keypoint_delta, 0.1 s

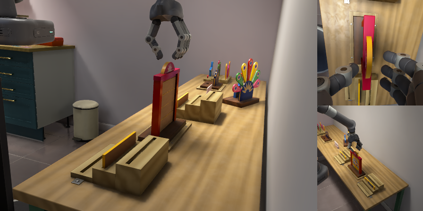R 39 87 968, 13 99 -5, 93 -13 -35, 43, tips 0 -34 175, 30 33 178, 0 32 178, -30 32 178. Base. Camera 386, 2 28 96, 100 -6 0

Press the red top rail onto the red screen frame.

R481473507495501502503500498t500498499i500501500m500501500r500500500 B500500500
